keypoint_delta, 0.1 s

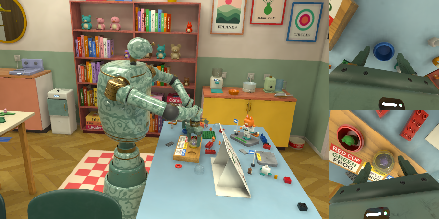R 203 748 1528, 0 100 0, 61 0 -79, 77. L 177 773 1802, 0 100 1, -39 -1 92, 77. Base. Camera 1590, 1 33 95, 100 -2 0

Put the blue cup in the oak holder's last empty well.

R500500500 L500508500501501500501501500 B500500500
